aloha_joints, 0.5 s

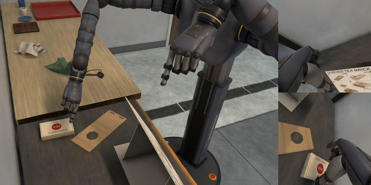R joints 92 44 -138 84 72 -1 0, 611 -264 879, 29 -13 -95, 55 83 5, 72, tips 15 -13 123, 15 106 123, 6 44 74, -10 40 66, -22 39 60. L joints 101 47 -67 103 74 -97 51, 554 211 1296, 0 0 -100, -100 0 0, 72, tips 15 12 123, 15 -105 124, 6 -44 74, -10 -40 67, -22 -39 60. Torso joints 788. Camera 1034 526 1639, -59 -55 -59, -72 69 7
[1.757, 0.822, -1.165, 1.795, 1.283, -1.693, 0.894, 0.75, 0.015, 0.012, 0.123, 0.015, -0.105, 0.124, 0.006, -0.044, 0.074, -0.010, -0.040, 0.067, -0.022, -0.039, 0.060, 1.612, 0.760, -2.413, 1.458, 1.251, -0.011, 0.008, 0.75, 0.015, -0.013, 0.123, 0.015, 0.106, 0.123, 0.006, 0.044, 0.074, -0.010, 0.040, 0.066, -0.022, 0.039, 0.060, 0.788]

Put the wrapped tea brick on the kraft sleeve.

[1.758, 0.821, -1.163, 1.793, 1.285, -1.695, 0.892, 0.75, 0.015, 0.012, 0.123, 0.016, -0.106, 0.124, 0.006, -0.044, 0.074, -0.010, -0.040, 0.067, -0.022, -0.039, 0.060, 1.583, 0.590, -2.567, 1.146, 0.630, 0.251, 0.616, 0.75, 0.015, -0.013, 0.123, 0.015, 0.106, 0.124, 0.006, 0.044, 0.074, -0.010, 0.040, 0.066, -0.021, 0.039, 0.059, 0.787]
